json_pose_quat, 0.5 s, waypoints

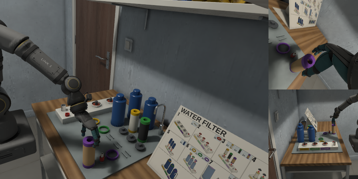R 328 -286 140, 0 0 -100, 17 -99 0, 68, tips 12 -1 105, 20 81 105, 5 80 105. Base. Camera 66 -805 608, 61 69 -39, 78 -62 12
{"arm": {"position": [0.328, -0.286, 0.140], "rotation": [0.002, -0.996, -0.086, 0.000], "gripper": 0.068, "thumb": [0.012, -0.001, 0.105], "index": [0.020, 0.081, 0.105], "middle": [0.005, 0.080, 0.105]}, "base": [0.000, 0.000, 0.000]}

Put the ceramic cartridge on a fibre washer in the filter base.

{"arm": {"position": [0.328, -0.286, 0.127], "rotation": [0.000, -0.997, -0.082, -0.001], "gripper": 0.055, "thumb": [0.012, 0.006, 0.105], "index": [0.020, 0.074, 0.105], "middle": [0.005, 0.074, 0.105]}}
